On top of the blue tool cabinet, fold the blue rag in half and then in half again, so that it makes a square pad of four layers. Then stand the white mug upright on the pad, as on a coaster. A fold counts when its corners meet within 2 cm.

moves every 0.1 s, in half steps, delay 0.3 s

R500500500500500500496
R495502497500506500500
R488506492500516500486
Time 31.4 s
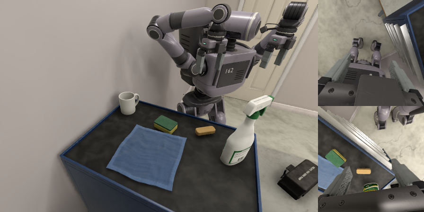C536 R561566416500600499590500543094e503531455 L635563429500600500409501458094e678522486

R473514483500536500500
R457524473500558500475
R445530464500574500500e482512519
R439532459500580500490e488508523
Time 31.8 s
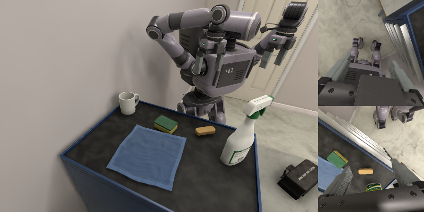C536 R559567415500600500593500536085e503532456 L635563429500600500409501458094e678522486

R438530458500582500500e492504522
R439530459500584500490e495500519
R439530459500584500500e488512507
R438532458500584500491e486516498
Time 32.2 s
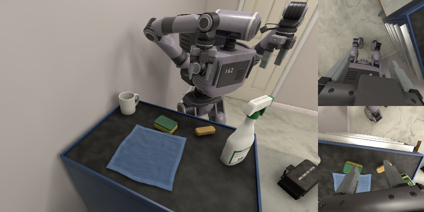C536 R547573408501600500598499483059e500534459 L635563429500600500409501458094e678522486

R438534458500584500500
R439530459498584501493e495506497
R440530461500586500500e492510491
R442530460500584500493
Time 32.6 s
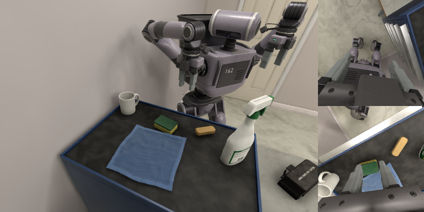C536 R534580399501600500571499429040e498536460 L635563429500600500409501458094e678522486

R440532458500584500500
R442528460500584500496
R441528462500584500500
R441528462501584502500
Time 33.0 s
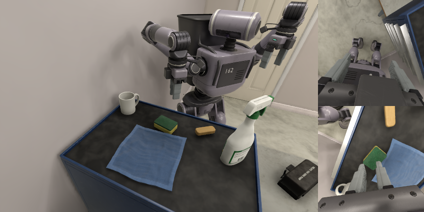C536 R521587391501600500516499401026e497537459 L635563429500600500409501458094e678522486

R443528461502584499500
R445526460502584499500e518492468
R446526462500584500500
R447524463501584502497
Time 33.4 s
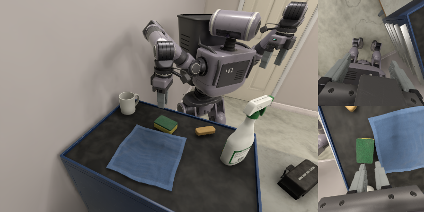C536 R509593383501600500456500410022e499536455 L635563429500600500409501458094e678522486

R445524464500584500500
R444526463502586499500
R440530461502586499500
R435536455503584500500
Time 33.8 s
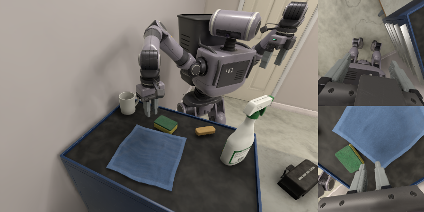C536 R497598375501600500413501451022e502535448 L635563429500600500409501458094e678522486

R431542453500572500500
R431548453500556500500
R444542463500534500500
R461530475500518500500
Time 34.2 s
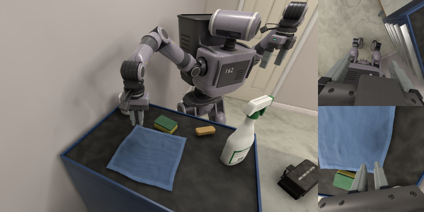C536 R484605367502600500401502511019e504540437 L635563429500600500409501458094e678522486

R482516487498508501500
R493506495
R499500498
hold
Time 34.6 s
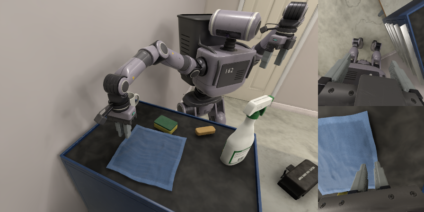C536 R473612360502600500406502533019e504551426 L635563429500600500409501458094e678522486

R500500500
R498508501
R494522502
R488540504
R484554505
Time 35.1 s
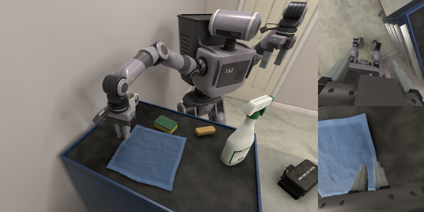C536 R473613360501600499406502534019e504552425 L635563429500600500409501458094e678522486

R488552504
R496540501
R500522500
hold
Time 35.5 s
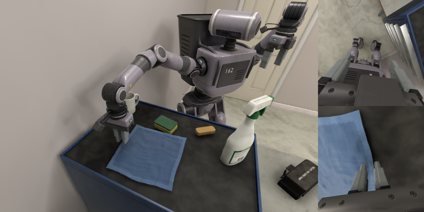C536 R470622361501600500406502534019e502555425 L635563429500600500409501458094e678522486

hold
R500504500502500499496
hold
R502504499500500500491
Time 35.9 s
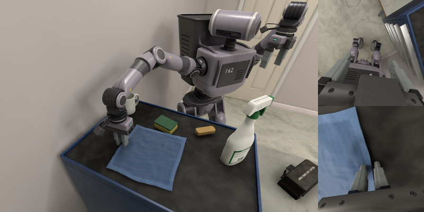C536 R470625361501600499406502534019e501557425 L635563429500600500409501458094e678522486

hold
R503504497500500500489
R503504497
R504504499
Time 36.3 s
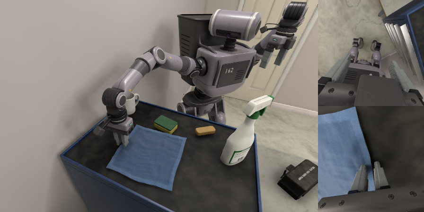C536 R470625361502600499406502534019e501557424 L635563429500600500409501458094e678522486

R504504499
hold
hold
hold
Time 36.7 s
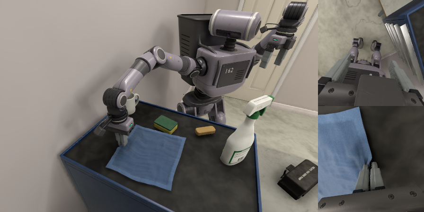C536 R471625360502600499406502534007e501557424 L635563429500600500409501458094e678522486

hold
R504494499503500503500
R509482498505500509500
R524472491508500519495
R538470487510500528500
R553480480512500534500
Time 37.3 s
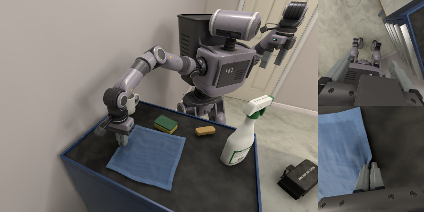C536 R471624360501600500406501534006e502556424 L635563429500600500409501458094e678522486

R562494478514500533500
R570502475510500525500
R577502474507500518500e556494470
R581500473e532504479
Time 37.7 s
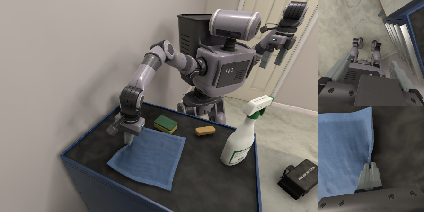C536 R479619358483598507407481533002e511548420 L635563429500600500409501458094e678522485

R583498472500500500500e517510483
R583498469499500496500e513514484
R583498469498500494500e513518482
R579502470498500494500e513522482
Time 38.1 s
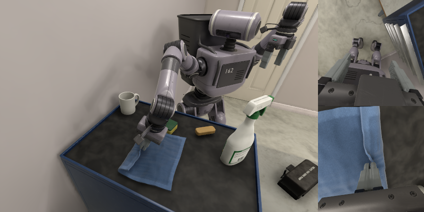C536 R492619353469594512411467532002e523547414 L635563429500600500409501458094e678522486

R573502472498500494500e521518481
R568504476498500494500
R562506478498500494500
R549506484498500494500e514516486
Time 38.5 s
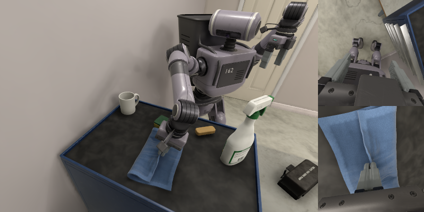C536 R512619345472596510410470532002e526550410 L635563429500600500409501458094e678522486

R534504488e504516492
R515502493500500497500e503510497
hold
hold
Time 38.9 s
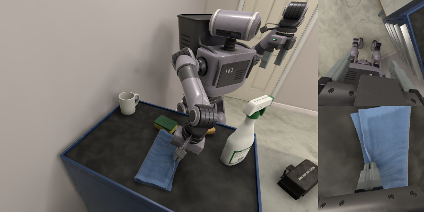C536 R524620341476597509409474533002e531553406 L635563429500600500409501458094e678522486

hold
hold
hold
R506500501
R510498502500500500533
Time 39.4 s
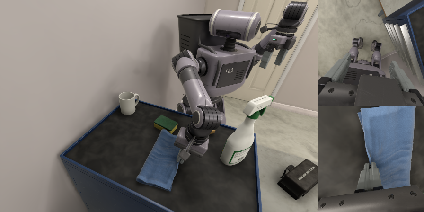C536 R526620340477597509409476533002e532554405 L635563429500600500409501458094e678522486

R510498502
R504496502
R500496500
hold
R502494499
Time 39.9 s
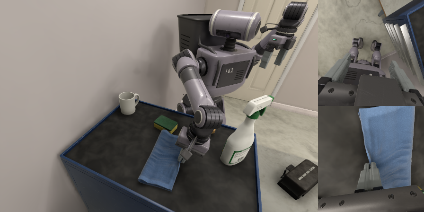C536 R528620340477597509409476533002e532554406 L635563429500600500409501458094e678522486

R503490500
R504484499499496498500
R504476499500490497500
R507460505503476495500
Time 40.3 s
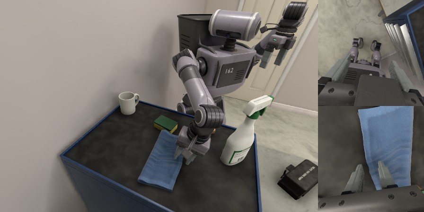C536 R528619340477597509409476533035e532553406 L635563429500600500409501458094e678522486

R508448514504460492500
R502458532504444489500
R496480547503434487497
R491496556504428489500
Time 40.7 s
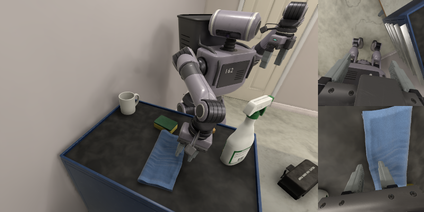C536 R529614340479597508406477525035e532551407 L635563429500600501409501458094e678522486

R490502557502426490500
R488504558501428492500
R488504558499428493496
R488502558499428496500
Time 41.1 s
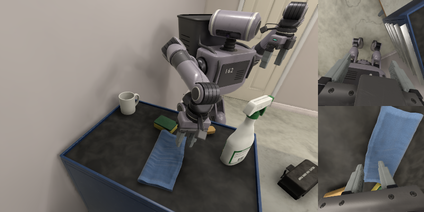C536 R529608347484599502402484486035e519545417 L635563429500600501409501458094e678522485

R488502558497428497500
R488502556497432497500e431556551
R491504549496440498500e443558544
R492504535497456500500
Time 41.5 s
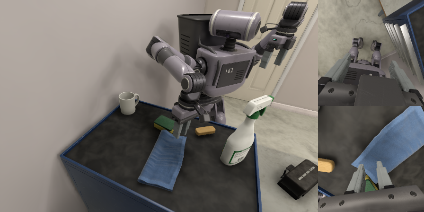C536 R526609361490599494426489433028e503548429 L635563429500600501409501458094e678522485

R495502522500472500500
R498498510500486500500
R498500504
hold
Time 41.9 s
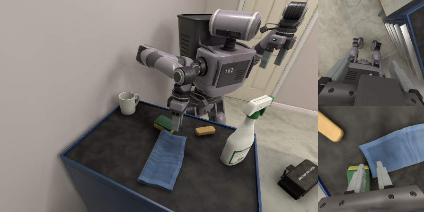C536 R525610371495599488461488409028e491559439 L635563429500600501409501458094e678522485

hold
R502508499
R502520496
R505540491
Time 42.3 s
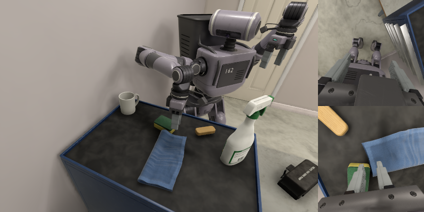C536 R525610372496599488467487406028e489560440 L635563429500600500409501458094e678522485

R507552489
R505552491
R504546492
R502534496
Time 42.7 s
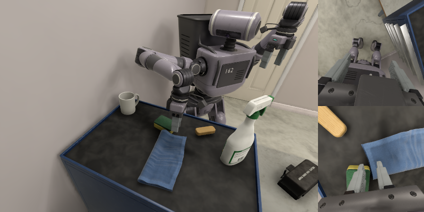C536 R525613372496599488467488406028e490561439 L635563429500600500409501458094e678522486

R502522499
hold
R500504500500500500497
hold
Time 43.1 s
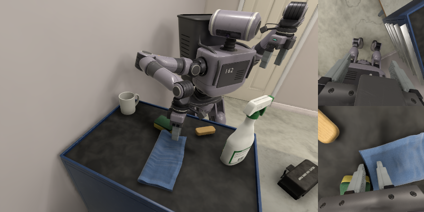C536 R526624370496599489467488406028e489565437 L635563429500600500409501458094e678522486

hold
hold
hold
hold
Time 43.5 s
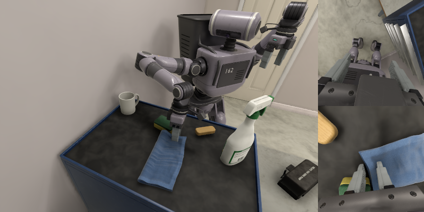C536 R526625370496599488467487406027e489566437 L635563429500600500409501458094e678522486

R500504500502500499492
R500506500502500499490
R499506498503500500493
R499506498501500502492
R499508498
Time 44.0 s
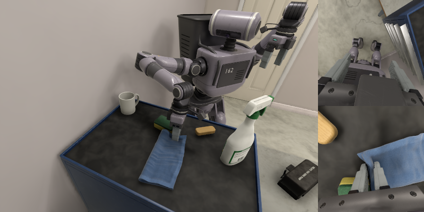C536 R526625370496599488467487407018e489566437 L635563429500600500409501458094e678522485

R499508498
R500508497502500499500
R499508496
hold
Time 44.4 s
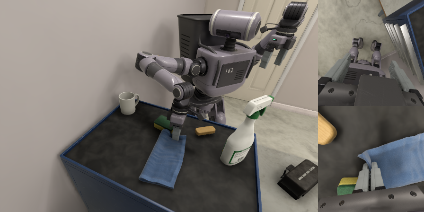C536 R526625369495599488467487406008e489566436 L635563429500600500409501458094e678522486

hold
hold
R497494497506500498500
R495478491510500497500
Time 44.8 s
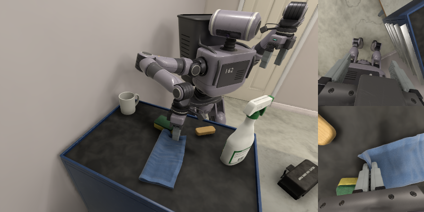C536 R526625369496599488467487406008e490566436 L635563429500600500409501458094e678522486

R491458479513500494500
R491442466516500495500
R487446446512500496500
R482464427506500498500
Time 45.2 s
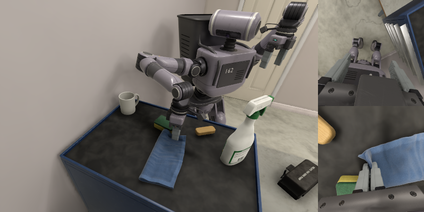C536 R525622368497600493467492406007e491565435 L635563429500600500409501458094e678522486

R478480415
R475492412
R475502415496500501500
R476512419493500501500
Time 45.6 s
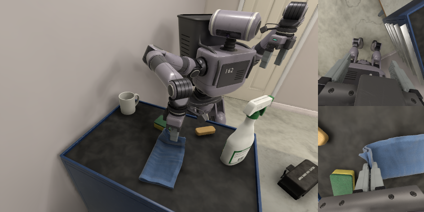C536 R521612355500600500466500406007e500555426 L635563429500600500409501458094e678522486

R475518428487500503500
R477522436479500506500
R481518451478500508500
R488514466484500505500
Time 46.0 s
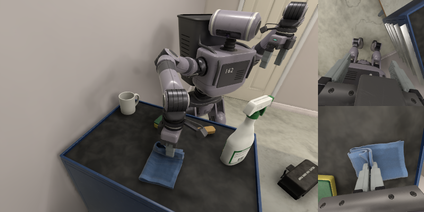C536 R517613338500600498466498406007e515556413 L635563429500600500409501458094e678522486

R492508481490500503500
hold
hold
hold
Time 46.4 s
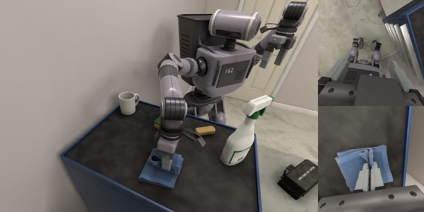C536 R513616329496599485467485407007e518559409 L635563429500600500409501458094e678522486

R500500500500502500537
R500498500
R500496500500500500500
R500494500
R500494497
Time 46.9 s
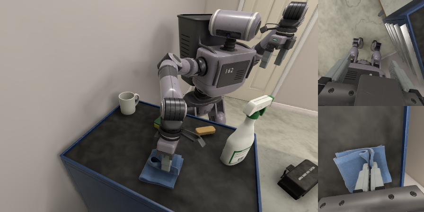C536 R513616329495599484467483407007e518559410 L635563429500600500409501458094e678522485

R499492496
hold
hold
hold
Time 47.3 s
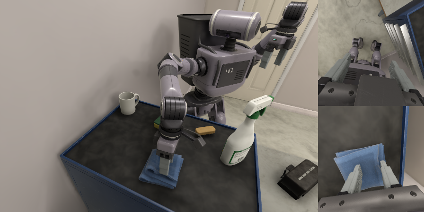C536 R513615329495599484467483407044e518559409 L635563429500600500409501458094e678522485

R500496500 L500496500
R500484500e500484500 L500484500e500484500
R500466500e500468500 L500466500e500466500
R500450500e500456500 L500452500e498456501
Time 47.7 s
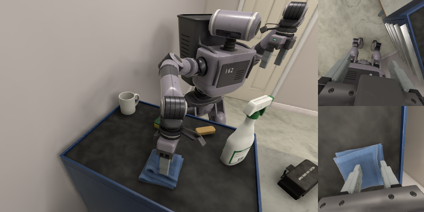C536 R513615328495599484467483407044e519559409 L635563429500600500409501458094e678522485

R498448501e500456500 L500448500e497456500
R500452500e502456499 L500450500e497456500
R500458500e500456500 L500456500e500458500
R500462500e500458500 L500462500e502458499
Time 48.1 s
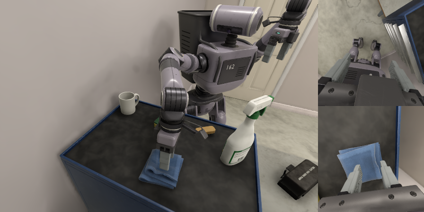C536 R513607328495599484467483407044e519554409 L635555429500600500409500458094e678516486

R500472500e497462500 L500474500e506458501
R500488500 L500488500
hold
hold
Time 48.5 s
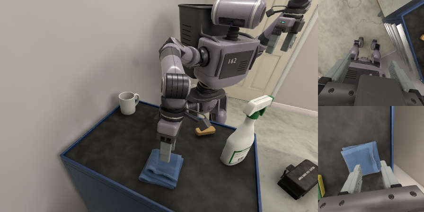C536 R513597328495599484467483407044e519544409 L635546429500600500409501458094e678507485

hold
hold
R503502500499510498500
R505506496497522497495
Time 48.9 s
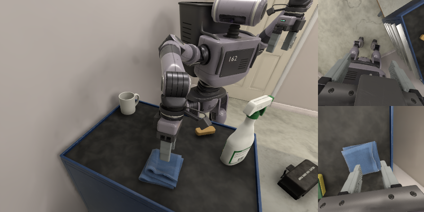C536 R513597328495599484467483407044e519542409 L635546429500600501409501458094e678504486

R508512494496542495500
R514516492495560491492
R515522490493572488500
R517522489490578488496
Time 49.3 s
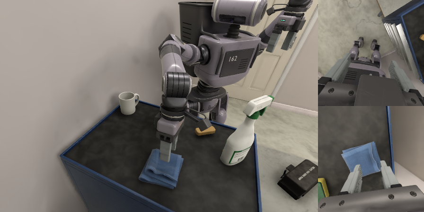C536 R513598328495598483457483411043e518542409 L635546429500600500409501458094e678504486

R517522489490580488500
R517520489492580486497
R517522489492580483500
R516522487490578485497
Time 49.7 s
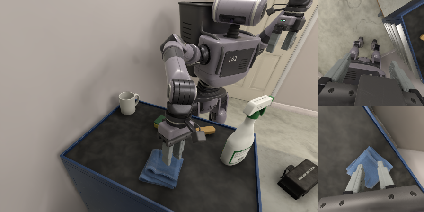C536 R517602326493598480417483446032e520541408 L635546429500600500409501458094e678504486

R515522490490574485500
R514520492492568486500
R511514494493552488500
R506508495495532494500
